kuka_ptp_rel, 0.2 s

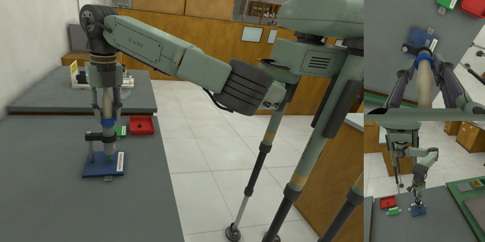R joints -61 104 79 86 76 102 28, 750 149 184, 0 -1 -100, -83 -56 1, 37. Torso joints 574. Base. Camera 556 690 467, -4 -89 -46, -99 -1 11

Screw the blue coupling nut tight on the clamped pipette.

PTP_REL {A1 0.08, A2 0.87, A3 0.80, A4 -0.13, A5 -0.64, A6 -0.40, A7 24.07}
GRIP(0.0)
SET_torso({t1 -1.1})
